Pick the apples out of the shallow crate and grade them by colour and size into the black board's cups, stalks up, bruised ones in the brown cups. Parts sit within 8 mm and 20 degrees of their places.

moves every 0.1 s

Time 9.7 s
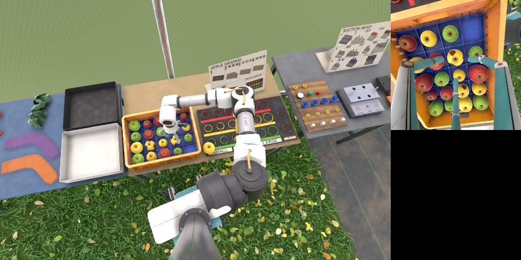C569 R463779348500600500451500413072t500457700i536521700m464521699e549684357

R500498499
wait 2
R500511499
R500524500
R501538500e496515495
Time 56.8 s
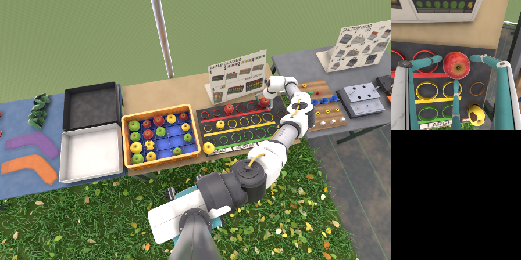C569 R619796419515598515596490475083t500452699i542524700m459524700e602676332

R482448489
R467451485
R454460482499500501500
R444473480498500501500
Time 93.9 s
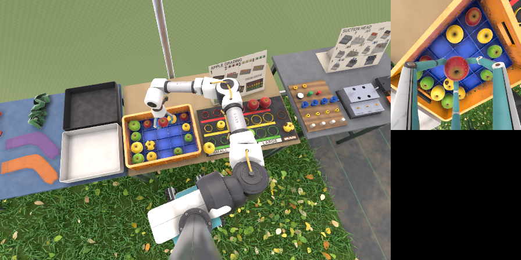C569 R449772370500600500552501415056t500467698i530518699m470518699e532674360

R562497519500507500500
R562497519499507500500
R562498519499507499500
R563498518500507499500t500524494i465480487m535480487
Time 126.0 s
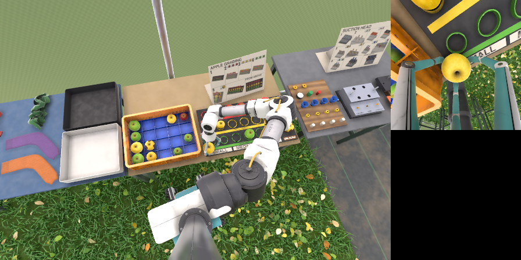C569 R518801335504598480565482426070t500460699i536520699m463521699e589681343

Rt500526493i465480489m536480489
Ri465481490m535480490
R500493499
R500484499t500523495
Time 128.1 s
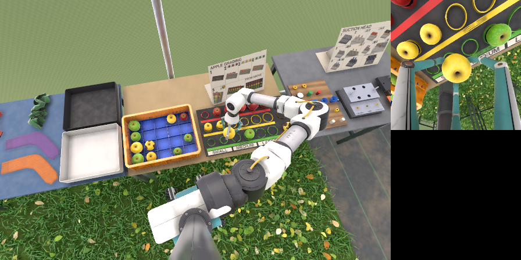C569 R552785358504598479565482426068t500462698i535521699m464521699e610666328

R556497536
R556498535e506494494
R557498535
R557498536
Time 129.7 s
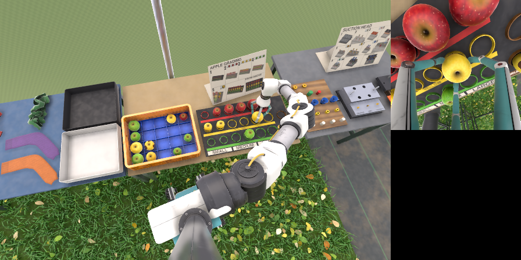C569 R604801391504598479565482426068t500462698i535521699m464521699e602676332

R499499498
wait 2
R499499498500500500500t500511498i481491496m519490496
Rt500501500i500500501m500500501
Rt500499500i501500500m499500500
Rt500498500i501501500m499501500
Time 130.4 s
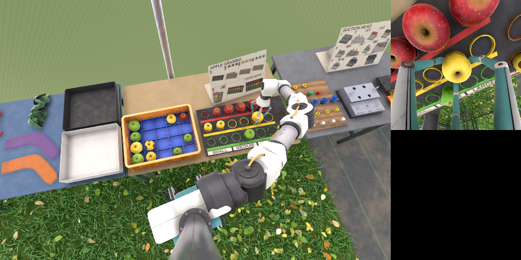C569 R604801391504598480565482426072t500460698i537522700m462522699e602676332

Rt500498500i501501500m499501500
Rt500498500i501501500m498501500
Rt500494501i504502500m496502500
hold
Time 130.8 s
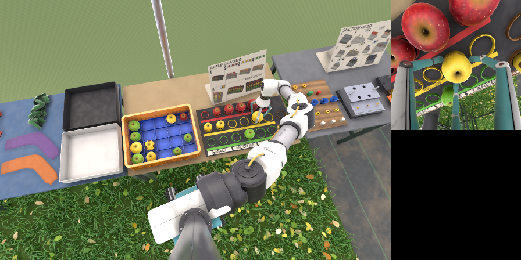C569 R604801391504598480565482426080t500455699i540523699m459524699e602676332

Rm498501500
Rt500498500
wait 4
R499497498
hold
hold
hold
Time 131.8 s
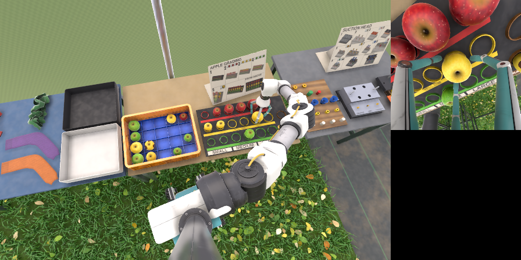C569 R604801391504598480565482426084t500452699i541524699m458524699e603676332

R499486501
R497473503
R487459504
R474454503500499500500
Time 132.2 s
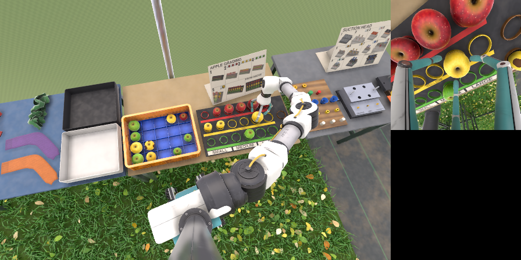C569 R602794392504598480565482426084t500452699i541524699m458524699e605672331

R457459502501498501500e504481500
R445470500501496501500e498486505
R438481497502495501500
R434488495503493501500
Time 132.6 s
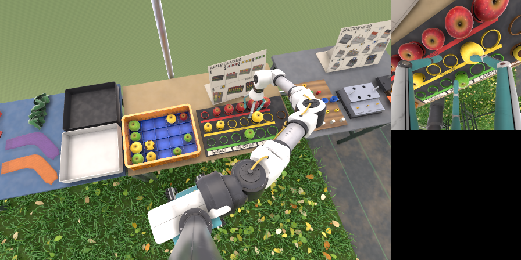C569 R585782393504598482568484429084t500452699i541524699m458524699e606666332

R433492495504493502500
R433494494504492503500
R433496494504492503500
R433496494504492503500
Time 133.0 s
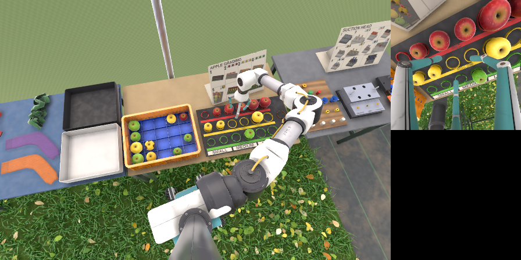C569 R562780392503599487575489435084t500452699i541524699m458524699e603666335

R433496495504492503500
R433496495504492503500e477503519
R433496494504491503500
R433496494504491503500
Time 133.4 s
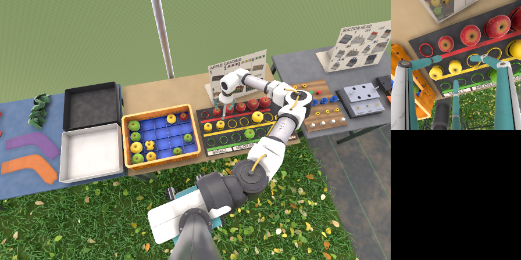C569 R538780391501600492581495442084t500452699i541524699m458524699e595667341

R433496494504492503500
R434496494504492503500
R434496494504492503500
R434496495504492503500
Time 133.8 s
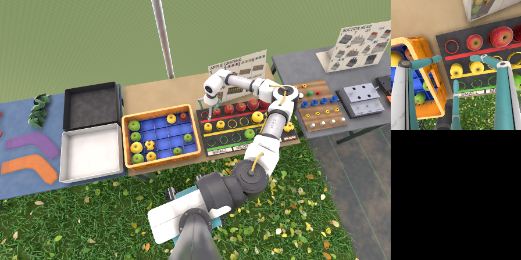C569 R515779390498600497587500451084t500452699i541524699m458524699e585669348

R434496495504492504500e463506518
R434496495503492504500e462504517
R434496495503492504500
R434496495503492503500
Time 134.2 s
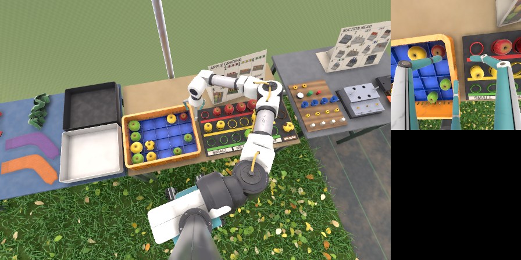C569 R492778389494600501591506460084t500452699i541524699m458524699e571671355

R433496494503493503500
R434496495503495503500
R440497495502497502500
R447498496501498501500
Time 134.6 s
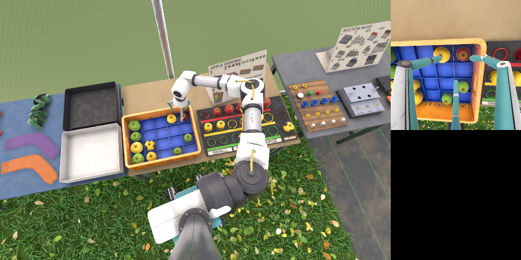C569 R469777387491600503594510466084t500452699i541524699m458524699e554673359

R460500496
R472501497
R486501498501500501500
hold
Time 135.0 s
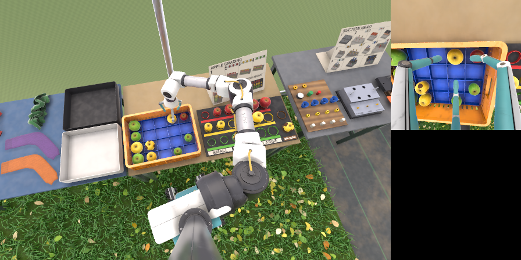C569 R458778387491600503594510467084t500452699i541524699m458524699e545675360

hold
hold
hold
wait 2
R500500499
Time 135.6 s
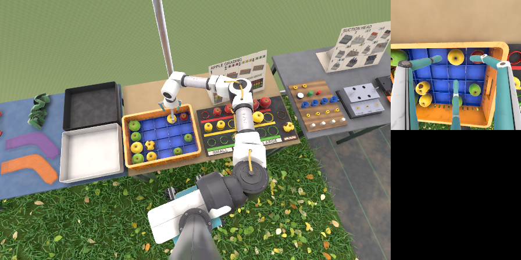C569 R458778387490599503594511467084t500452699i541524699m458524699e545675360

hold
hold
hold
R499511499t500503500i498498500m502498500
R498524499t500505500i496497500m504497500
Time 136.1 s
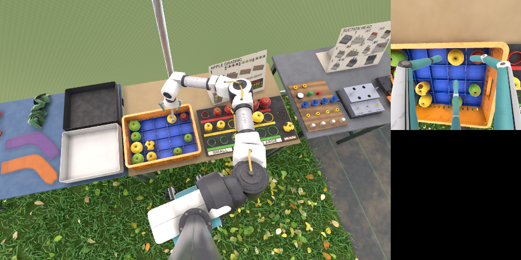C569 R457779387490599503594511467083t500452699i541524699m458524699e545676360

R496539500t500501500i499500500m501500500
R495544500t500507499i490495499m510495499
R496543500t500501500i499499500m502499500
R496536500t500509499i490494499m510494499
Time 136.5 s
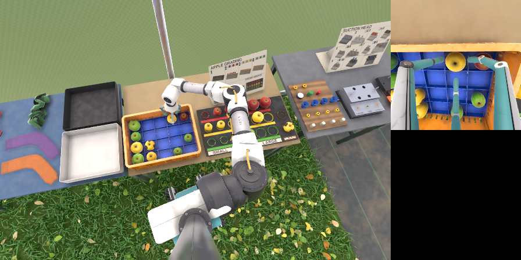C569 R456794387490599503594510467068t500459699i534520699m466520699e540684357

R497527500t500498501i503502501m497502501
R497519499
R499510499
Rm498501500
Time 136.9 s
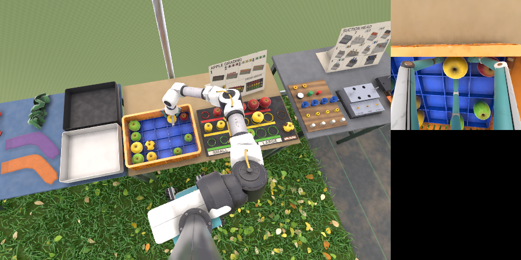C569 R456802388490599503594510467072t500457700i536521700m463522700e537689356

hold
hold
Rt500506500i495497500m505497500
Rt500511500i490494500m510494500
Rt500507499i491495499m508495499
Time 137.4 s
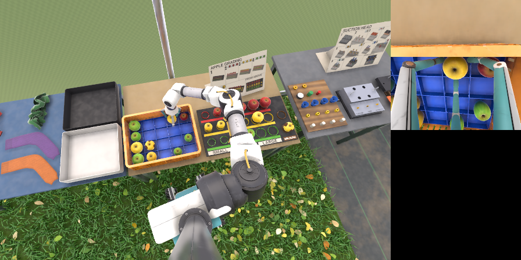C569 R456802388490599503594511467063t500462700i533519700m467519700e537689356

Rt500516496i479488494m520488495
Rt500526493i467481489m532481489
Rt500528492i465479487m535480487
R499494499i466479488m535480488
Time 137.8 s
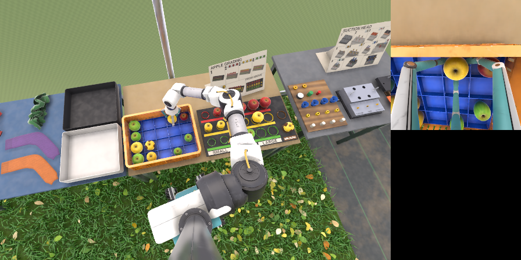C569 R456802388490599503594511467057t500466698i530518699m469518699e537689356

R499488499t500526493
R499478499m534479488
R499470499e505482507
R500462499
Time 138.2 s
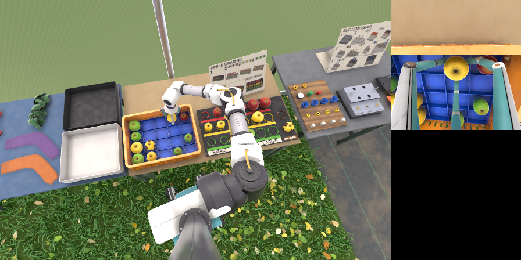C569 R455797388490599504594511467057t500466698i530518699m470519699e538685357

R501457499
R502459498
R503467498
R503478498
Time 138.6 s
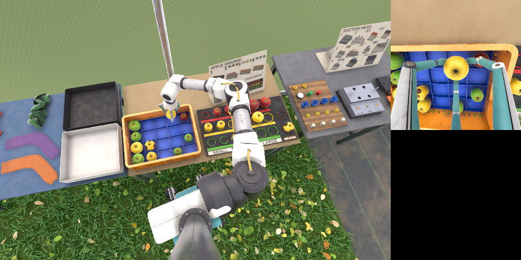C569 R456783388490599504594511467057t500466698i530518699m470519699e542677359

hold
hold
hold
R499498499
hold
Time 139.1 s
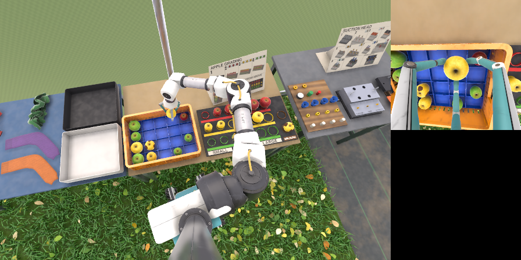C569 R457781388490599503594511467057t500466698i530518699m470519699e543676360

hold
R506487498
R514477497
R530469497
R545470496
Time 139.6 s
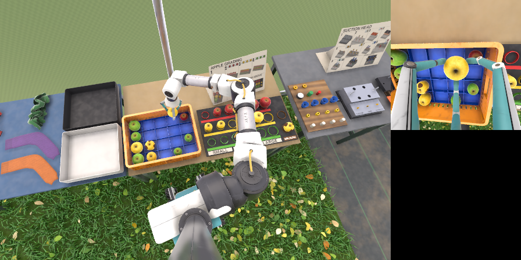C569 R461775387490599504594511467057t500466698i530518699m470519699e549672360

R558479495
R564489495
R567499494
R567505494
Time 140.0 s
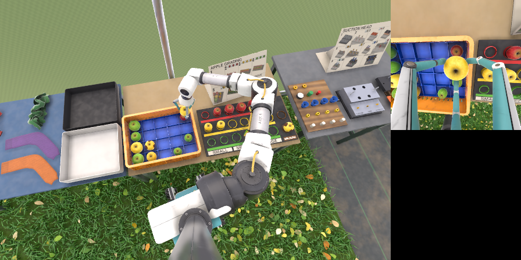C569 R483770386490599504594511467057t500466698i530518699m470519699e570668356

R566507494
R566507495t500524494i465479487m534478487e550495475
R566507495e548493473
R566508494
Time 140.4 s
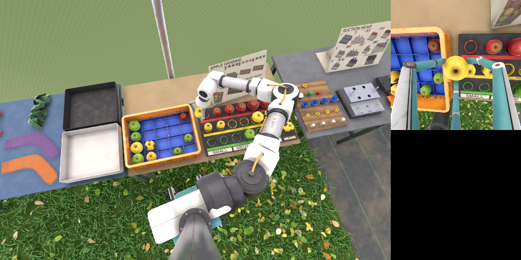C569 R506773385490599504594511468057t500466698i530518699m469518699e588667347

R566508494
R566508494
R567508495500500499500
R566509495
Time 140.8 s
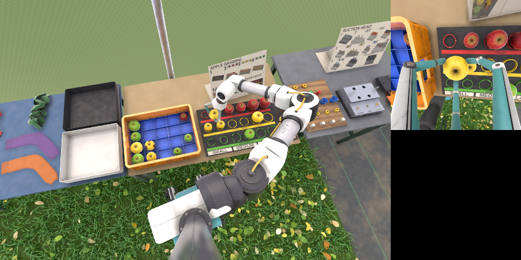C569 R529777384490599504594511467057t500466698i530518699m469518699e603665336

R566511495
R563515495
R558522495
R548528495
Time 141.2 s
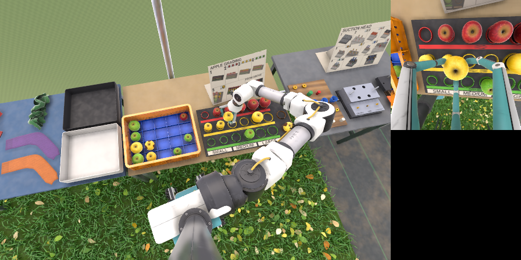C569 R552783382490599503594510467057t500466698i529518699m469518699e612664325

R533533497
R519536498
R508534498
R502529498e490512510
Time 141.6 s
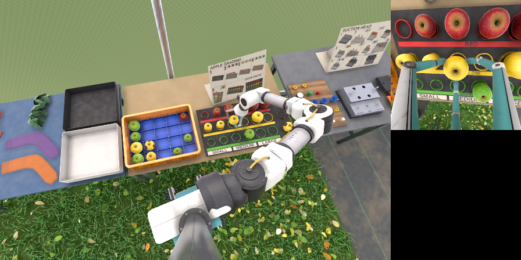C569 R561795382490599503594510467057t500466698i529518699m469518699e612667325

R500521498e492508508
R498514499m535479487e493506507
R499507499
hold
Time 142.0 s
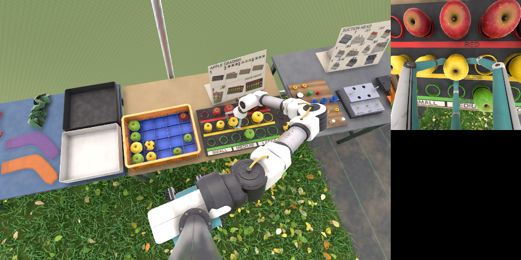C569 R561802382490599503594510467057t500466698i530518699m469518699e609669327

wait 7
Rt500512497i482489495m518489495
Rt500499500i500500501m500500501
Ri501500500m499500500
Rt500499500i501501500m499501500
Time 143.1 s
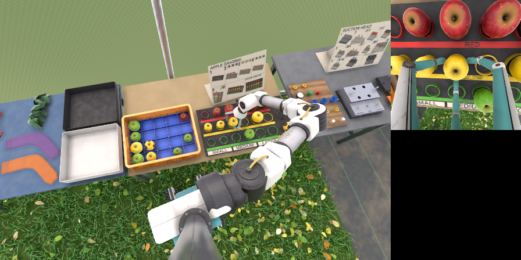C569 R561802382490599503594510467062t500464698i532519700m467519700e609669327

Rt500499500i501501499m499501499
Rt500498500i502501500m499501500
Rt500495501i505502500m496502500
Rt500495501
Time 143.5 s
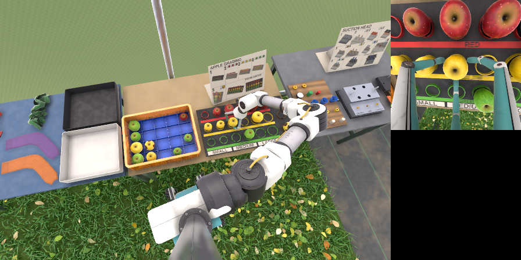C569 R561802382490599503594510467069t500460699i535521699m465521699e609669327

Rt500497501
Ri501500500m499500500
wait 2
R499486498
R499473498
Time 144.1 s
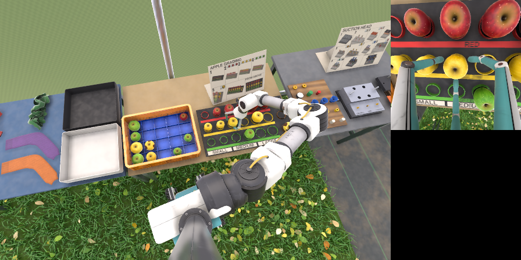C569 R561800382490599503594510467072t500458699i537521699m463521699e610669327

R495456498500501500500
R489447498500504500500
R476451499500510501500
R465461500500516501500
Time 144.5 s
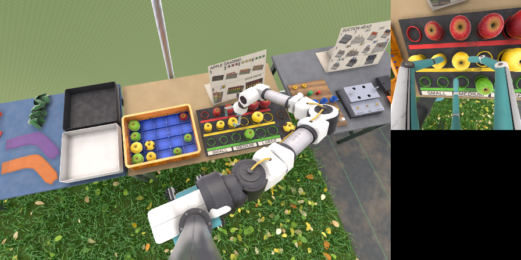C569 R556784382490599505591511461072t500458699i537521699m463521699e614663323

R461475501500520501500
R463484501500522501500
R467491500500523501500
R468494500501523501500
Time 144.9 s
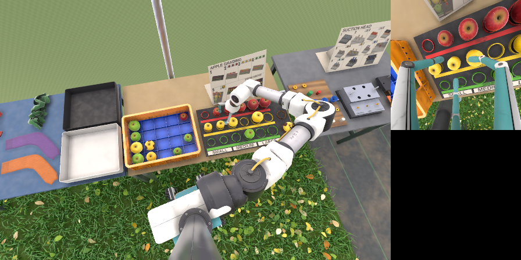C569 R544778383490599508577512438072t500458699i537521699m463521699e611663327

R468495500501523501500
R467496500501523501500e485501517
R467497500501523501500e483502518
R468497501501523501500
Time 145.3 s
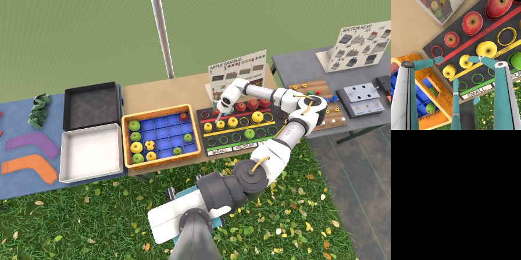C569 R532777384492599511557514419072t500458699i537521699m463521699e606664332

R468498500501522500500
R468498500501522500500
R468498500501523500500
R468498500502523500500
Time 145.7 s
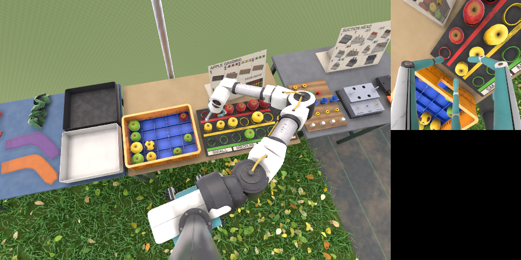C569 R522777384495599514532515407072t500458699i537521699m463521699e599666339

R468498500502523500500
R467498500502523500500
R467498501501523501500
R467497501501523500500
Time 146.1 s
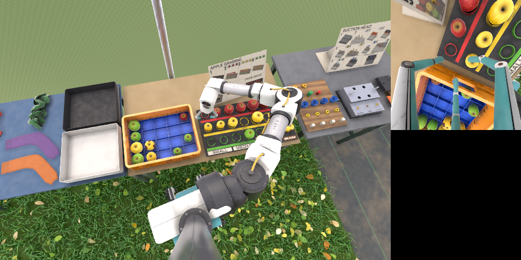C569 R511777385499599517505517402072t500458699i537521699m463521699e589669346

R468497500501523500500e470505517
R467497500502523500500
R467498501502522500500
R468498501502522500500
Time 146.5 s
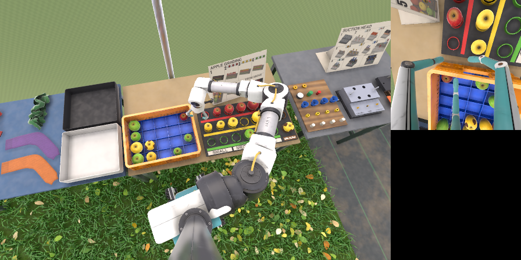C569 R500776386504598518478518404072t500458699i537521699m463521699e578671352

R468498501501523499500
R467498501501523499500
R463498501501523499500
R460498501502522500500
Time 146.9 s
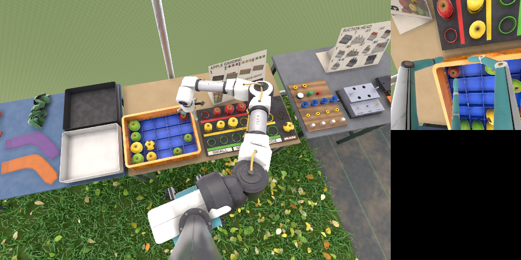C569 R488776387510598517452520415072t500458699i537521699m463521699e565674356

R455498502502519500500
R455499502501514500500
R462500502501508500500e461505505
R473501501e473502503
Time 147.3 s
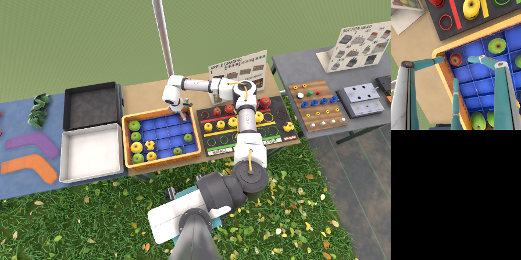C569 R475776388513598516439521424072t500458699i537521699m463521699e549677359

R486501500500501500500
R494500499
hold
hold
